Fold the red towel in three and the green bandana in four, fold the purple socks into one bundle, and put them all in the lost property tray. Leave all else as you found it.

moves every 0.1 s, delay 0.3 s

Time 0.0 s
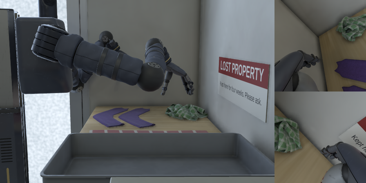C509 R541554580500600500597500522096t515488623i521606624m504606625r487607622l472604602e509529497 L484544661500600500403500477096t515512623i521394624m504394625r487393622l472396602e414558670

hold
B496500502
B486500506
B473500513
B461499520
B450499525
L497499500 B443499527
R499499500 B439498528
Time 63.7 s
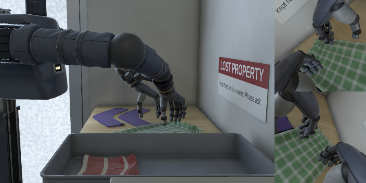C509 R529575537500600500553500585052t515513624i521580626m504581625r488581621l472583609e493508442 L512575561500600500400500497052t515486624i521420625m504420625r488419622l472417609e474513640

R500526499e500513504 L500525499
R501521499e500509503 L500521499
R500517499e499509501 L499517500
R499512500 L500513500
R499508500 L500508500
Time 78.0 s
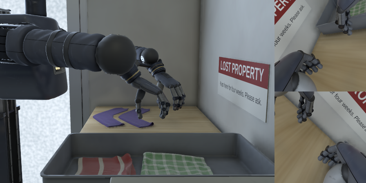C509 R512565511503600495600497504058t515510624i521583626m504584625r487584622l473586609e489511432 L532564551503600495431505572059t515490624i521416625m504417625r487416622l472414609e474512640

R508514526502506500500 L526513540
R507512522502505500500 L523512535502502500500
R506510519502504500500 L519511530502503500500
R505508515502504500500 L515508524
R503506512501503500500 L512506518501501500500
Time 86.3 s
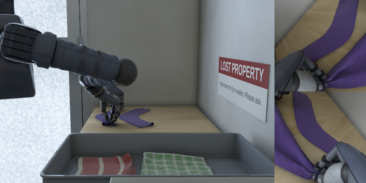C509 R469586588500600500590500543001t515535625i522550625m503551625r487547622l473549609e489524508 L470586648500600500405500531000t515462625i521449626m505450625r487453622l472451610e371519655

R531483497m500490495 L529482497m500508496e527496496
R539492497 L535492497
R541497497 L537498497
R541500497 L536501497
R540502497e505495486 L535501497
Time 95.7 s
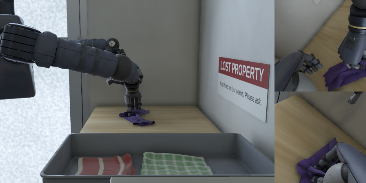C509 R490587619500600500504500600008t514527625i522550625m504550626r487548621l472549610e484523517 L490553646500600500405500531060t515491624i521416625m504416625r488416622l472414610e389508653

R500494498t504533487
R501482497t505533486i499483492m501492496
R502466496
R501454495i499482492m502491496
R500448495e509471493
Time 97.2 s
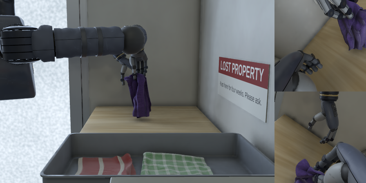C509 R498539604500600500509500600003t514532625i522550626m504551626r487548622l472549610e494499501 L490553646500600500405500531060t515491624i521416625m504416625r488416622l472414610e389508653

R528480459499506501500
R528481459499506501500e501492467
R527481459500506500500e500491469
R526481458500506500500e498493468
R525483456499507500500
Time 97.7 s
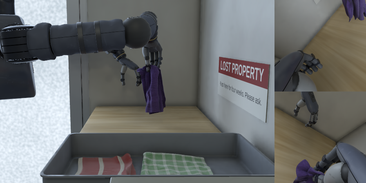C509 R513528582500600500522500598003t514532625i521550626m504551626r487548622l472549610e498494481 L490553646500600500405500531060t515491624i521416625m504416625r488416622l472414610e389508653

R524486455499508500500
R521489454500508499500
R519492452501510498500
R517494450501512498500e489499461
R515497449501513498500e486501459
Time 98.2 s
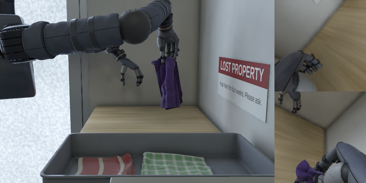C509 R527519559500600500534501594003t513532625i521550626m504551626r487548622l472549610e497491463 L490553646500600500405500531060t515491624i521416625m504416625r488416622l472414610e389507652

R514498449501512498500e485503462
R513500449501512498500e483504463
R513500449501513498500
R513500449501513498500
R513500449501512498500
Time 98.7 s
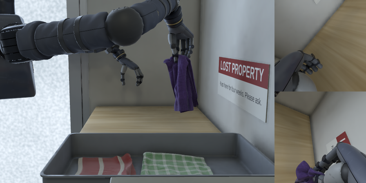C509 R537516532503600502553497585003t513532625i521550626m504551626r487548622l472549610e490492441 L490553646500600500405500531061t515491624i521416625m504416625r488416622l472414610e389507652

R513500449500512498500
R513500449500512498500
R513500449501512498500
R513499449501513498500
R513499449501513498500
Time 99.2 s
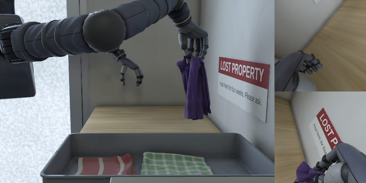C509 R544516504508600503571492570003t512533625i521550626m504551626r487548622l472549610e480496424 L490553646500600500405500531060t515491624i521416625m504416625r488416622l472414610e389507652

R513500449501512498500
R513500449501512498500
R513500449501512497500
R513500449501513497500
R512500449501513498500
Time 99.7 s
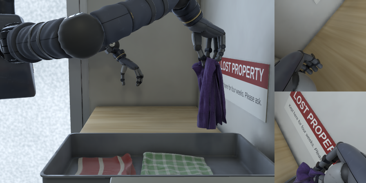C509 R552516473513599503586488549003t512533625i521550625m504551626r487548622l472549610e467499411 L490553646500600500405500531060t515491624i521416625m504416625r488416622l472414610e389507652

R512499449501512498500
R513500449501512498500
R513504452501513498500
R511509457501512498500
R507518471500508498500
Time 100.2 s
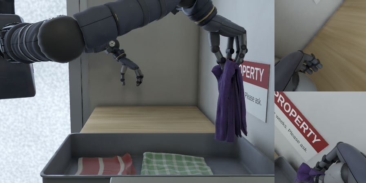C509 R560516445517598502595483527003t511533625i521550625m504551627r487548622l472549610e460501406 L490553646500600500405500531060t515491624i521416625m504416625r488416622l472414610e389507652

R503527486
R501527496
R500522500
R500512500
R500504500
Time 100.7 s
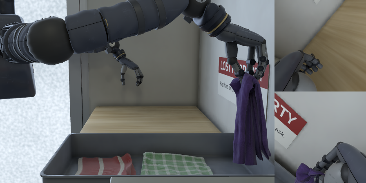C509 R564525428520598500597480513003t511533625i521550625m504551627r487548622l472549610e456501403 L490553646500600500405500531060t515491624i521416625m504416625r488416622l472414610e389507652

hold
hold
hold
hold
hold
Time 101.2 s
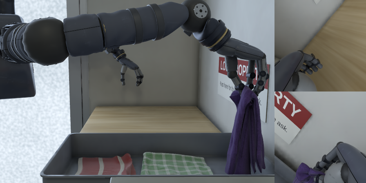C509 R564530429520598500597480513003t511533625i521550625m504552627r487548622l472549610e456501403 L490553646500600500405500531060t515491624i521416625m504416625r488416622l472414610e389507652

hold
hold
hold
hold
hold
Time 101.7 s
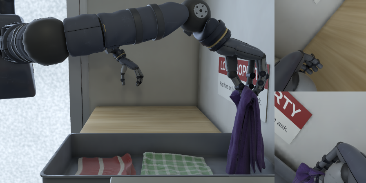C509 R564530429520598500597480514003t511533625i521550625m504552627r487548622l472549610e456501403 L490553646500600500405500531060t515491624i521416625m504416625r488416622l472414610e389507652

hold
hold
hold
hold
hold
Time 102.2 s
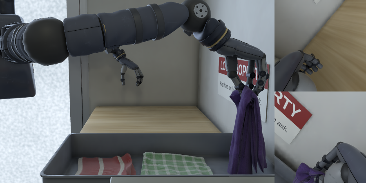C509 R564530429520598500597480514003t511533625i521550625m504552627r487548622l472549610e456501403 L490553646500600500405500531060t515491624i521416625m504416625r488416622l472414610e389507652

hold
hold
hold
hold
hold
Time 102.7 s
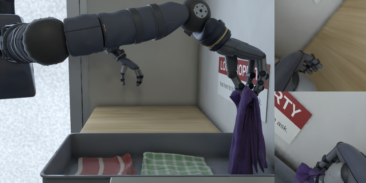C509 R564530429520598500597480514003t511533625i521550625m504552627r487548622l472549610e456501403 L490553646500600500405500531060t515491624i521416625m504416625r488416622l472414610e389507652

R498515502
R495531504
R486537503
R477535502
R470532500
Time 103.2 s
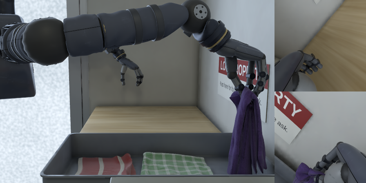C509 R564534429520598500597480513003t511533625i521550625m504552627r487548622l472549610e454502402 L490553646500600500405500531060t515491624i521416625m504416625r488416622l472414610e389507652

R467529499
R466529499
R467530499e475498492
R472531498
R483532498
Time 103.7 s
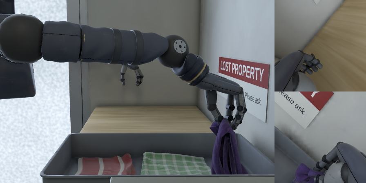C509 R552551430520598500597480513003t511533625i521550625m504552627r487548622l472549610e444500398 L490553646500600500405500531060t515491624i521416625m504416625r488416622l472414610e389507652

R506530497
R528526497
R538523496t508534486
R538521496
R532518496
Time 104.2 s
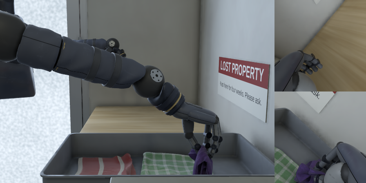C509 R542567428520598500597480514003t511533625i521550625m504552627r487548622l472549610e438500396 L490553646500600500405500531061t515491624i521416625m504416625r488416622l472414610e389507652

R527515497
R520513496
R514512496
R507507497
R502503499
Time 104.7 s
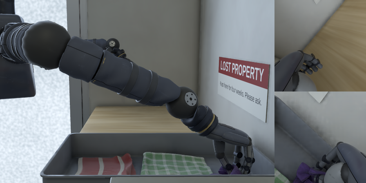C509 R561579427520598500597480514003t511533625i521550625m504552627r487548622l472549610e459504405 L490553646500600500405500531061t515491624i521416625m504416625r488416622l472414610e389507652

hold
hold
hold
Rt507532487i498484492m500490494r501500500l500501500
Rt506517494i500499499m500501497r500509501l498509501
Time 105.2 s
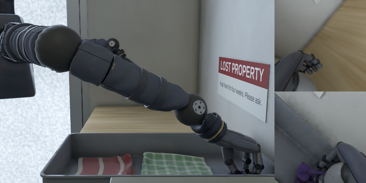C509 R564581426520598500597480513003t511533625i521550625m504552627r487548622l472549610e461505406 L490553646500600500405500531060t515491624i521416625m504416625r488416622l472414610e389507652

R500500500t504496500i500517502m500515499r499516501l498522501
R500498500t504485500i500522500m501519499r500523500l500523500
R500489500t503482500i499519498m501515499l502515499
R499479500t502484500m501510500r501510499l502507499
R499467499t501490499l501504499
R499459500t500499500i500501500m500502500
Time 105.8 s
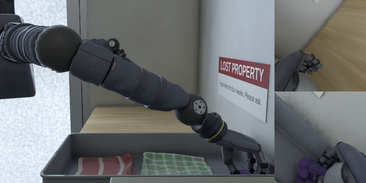C509 R564581426520598500597480513019t514530624i522564627m504565625r487564623l470569611e460505406 L490553646500600500405500531060t515491624i521416625m504416625r488416622l472414610e389507652

R498454500t500503500r500501500
R496453502t499504501
R489455504
R480459505e480499490
R472469507t500501500e476500489
